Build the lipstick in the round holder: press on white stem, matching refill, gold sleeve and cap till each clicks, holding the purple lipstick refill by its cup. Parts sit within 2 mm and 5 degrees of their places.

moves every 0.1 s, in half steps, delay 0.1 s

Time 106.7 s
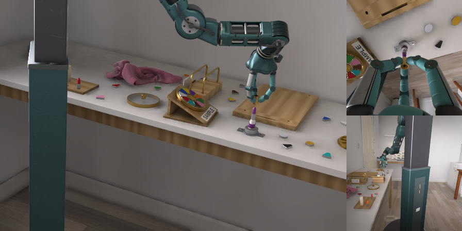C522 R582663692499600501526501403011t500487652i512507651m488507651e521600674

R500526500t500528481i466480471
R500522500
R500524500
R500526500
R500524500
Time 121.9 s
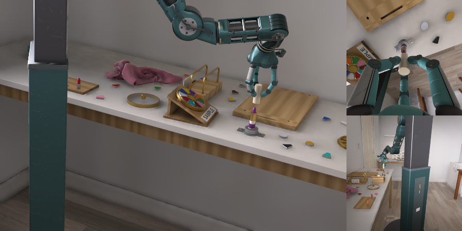C522 R582656692500600500517500402017t500483652i515509652m486508652e519601674

R497510501501500503500t500522488i474483481m527484480
R496520500t500528482i466479472m534479471
R498526499t500528482i466479472m535479471
R500530500t500523486i472482479m529483478
R500530500t500519489i476485483m525485482
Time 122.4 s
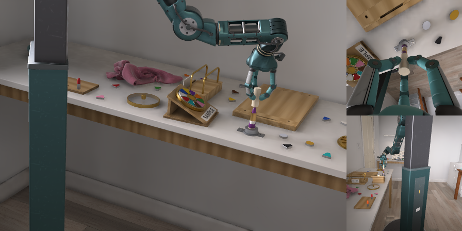C522 R582661692499600501517501402015t500484651i514508651m487507652e520601674

R500524500i476485483m525485482
R500520500i475484483m525485482
R502524501t500520489i475484483m525485482
R500528500i475484483m525485482
R500530500i475484483m525485482
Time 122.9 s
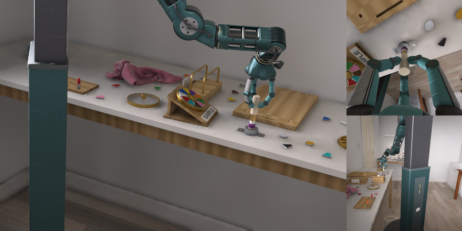C522 R582667692499600500517501402016t500483651i515508651m487508652e520601674

R500530500i475484483m525485482
R500526500i475484482m525485482
R500522500i475484482m525485482
R500522500i475484482m525485482
R500526500i475484482m525485482
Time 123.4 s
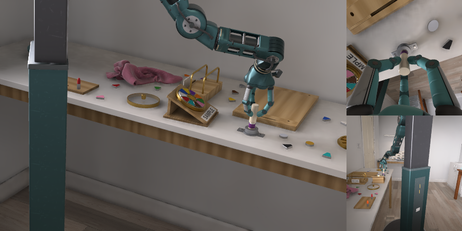C522 R582675692499600501517501402016t500483651i515508651m487508652e522599674

R498530499t500521488i474484481m527484480
R498534499t500524486i470483478m531482476
Rt500526484i468481475m534481473
R498528499499500502500t500528483i467481473m535480471
R498512499
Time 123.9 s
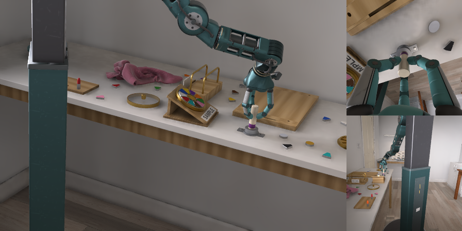C522 R582676692500600501518501402015t500483651i514508650m487508651e524597674

R497496498
R498488499
R500482500
R498484499t500523487i472484480m530483478
Rt500520490i476486484m526485482
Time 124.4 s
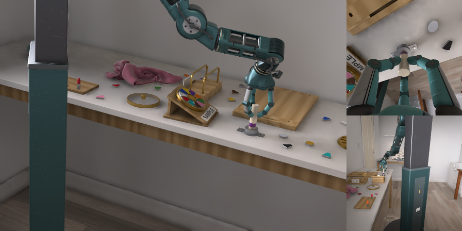C522 R582674692499600501518501402015t500483651i514508650m487507651e521600674

R497498501
Rt500520489
R502500501
hold
hold
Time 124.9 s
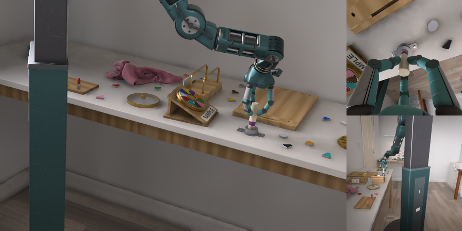C522 R582673692499600501518501402016t500483652i514508651m487508652e521600674

R500512500
R500522500t500516492i481489488m521488487
R500518500t500505498i493496497m507496497
Rt500499500i501500500m499500500
Rt500499500
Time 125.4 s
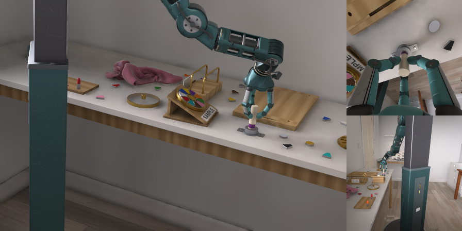C522 R582676692499600501518501402016t500483652i514508651m487508652e522599674

Rt500498500i501501500m499501500
Rt500498500i502501500m499501500
Rt500495500i504502500m495503500
Rt500495500i505503501m493504500
Rm495503500
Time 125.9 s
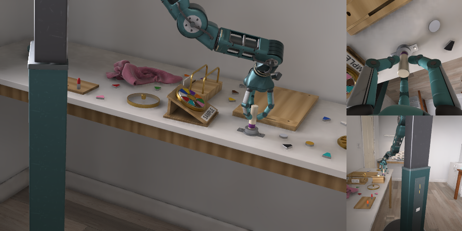C522 R582676692499600501518501402023t500479652i517510651m484509652e522599674

hold
R500498500t500497500i504502500m497502500
R500486500t500492500i508505500m492504500
R500470500t500487500i512507500m488507500
R500454500t500483500i515509500m485509500
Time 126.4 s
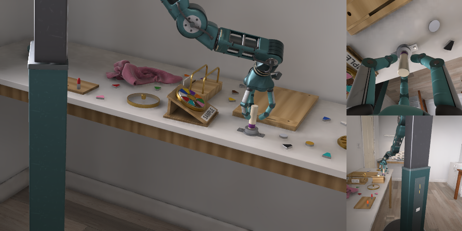C522 R582674692499600501518501402042t500470652i525515652m475514652e521600674

R497444501499500497500t500482500i516509500m484509500
R491446500502500485500t500482500i517510500m483510500
R481456496504500472500t500482500i517510500m483510500
R472462493505500466500t500482500i517510500m483510500
R466464495507500463500t500482500i516509500m484509500
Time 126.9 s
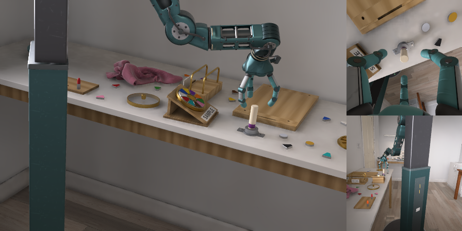C522 R580661691513599502518500402097t500443652i549528652m451528653e507609673

R462466495505500462500t500482500i516509500m484509500
R457466492505500462500t500485501i516509500m484509500
R446462490505500466500t500487500i512507500m488507500
R439458491505500471500t500492500
R449466492504500481500
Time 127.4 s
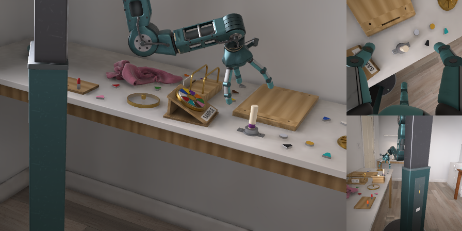C522 R569651690544590507518499402148t500418653i572542653m428542653e481617673

R466478495t500499500
R483490497
R496498500
hold
R502500501498500499500
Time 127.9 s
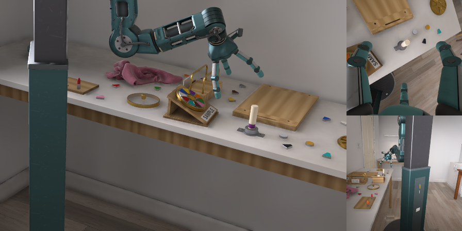C522 R562647689549587508518499402148t500415653i573542653m427542653e475618673

hold
hold
hold
hold
hold
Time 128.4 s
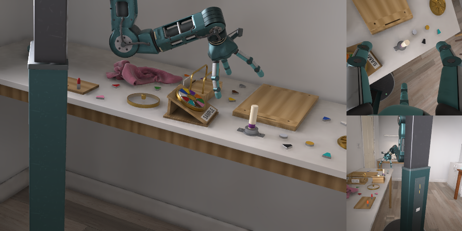C522 R562647689549587508518499402148t500415653i573542653m427542653e475618673

hold
hold
hold
hold
hold
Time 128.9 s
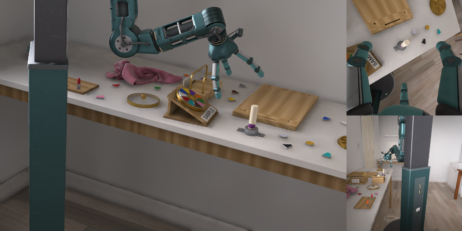C522 R563647689549587508518499402148t500415653i573542653m427542653e475618673

hold
hold
hold
hold
hold
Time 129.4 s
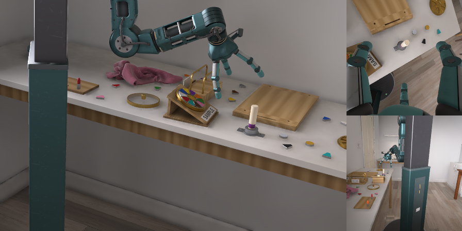C522 R563647689549587508518499402148t500415653i573542653m427542653e475618673

done
